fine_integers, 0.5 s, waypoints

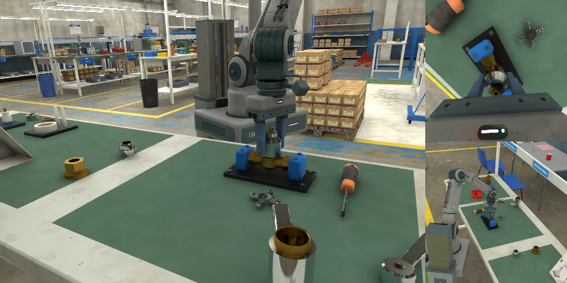R 459 -254 80, 0 0 -100, 3 -100 0, 50. Base. Camera 964 -731 325, -80 51 -32, 54 84 -4
45915,-25360,7981,-31408,-509,-6,5014,0,0,0

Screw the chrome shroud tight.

45821,-25468,7967,-28823,12601,29,4013,-24,-3,-2
